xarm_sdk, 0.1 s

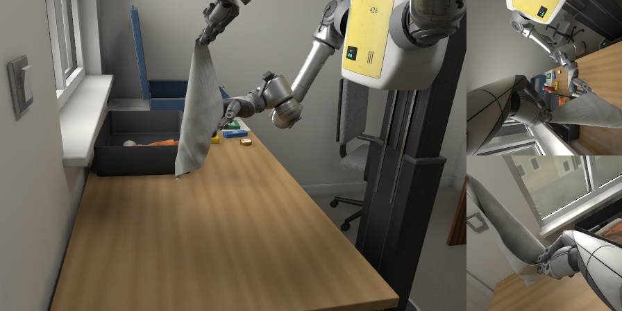R 600 122 247, 52 70 -50, 81 -59 0, 0, tips 18 49 134, 29 56 136, 7 51 135, -11 46 60. L 634 155 481, 45 -38 -81, 65 76 1, 0, tips 17 -43 135, 21 -54 136, 7 -48 134, -11 -46 60. Base. Camera 791 1065 551, -24 -90 -36, -97 23 5
right.set_servo_cartesian([600.4, 121.7, 246.9, 179.5, -60.2, 54.1])
right.set_gripper_position(0)
right.move_thumb(18.2, 48.7, 134.4)
right.move_index(29.2, 56.3, 136.4)
right.move_middle(6.5, 51.5, 134.5)
right.move_ring(-10.9, 46.2, 60.5)
left.set_servo_cartesian([633.9, 155.3, 481.4, 179.6, 35.9, 138.8])
left.set_gripper_position(0)
left.move_thumb(17.3, -43.4, 135.1)
left.move_index(21.4, -54.0, 135.5)
left.move_middle(6.8, -48.3, 134.3)
left.move_ring(-11.1, -46.2, 60.2)
base.move(0.0, 0.0, 0.0)

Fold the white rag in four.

right.set_servo_cartesian([604.8, 108.9, 252.6, 179.6, -56.8, 56.9])
right.move_thumb(21.2, 76.7, 120.4)
right.move_index(21.0, 38.5, 128.9)
right.move_middle(5.0, 39.7, 127.2)
right.move_ring(-10.9, 45.7, 60.5)
left.set_servo_cartesian([637.0, 160.9, 483.4, 179.6, 34.1, 145.8])
left.move_thumb(21.0, -74.4, 120.9)
left.move_index(21.0, -37.1, 128.3)
left.move_middle(4.7, -37.2, 126.9)
left.move_ring(-11.0, -45.8, 60.3)
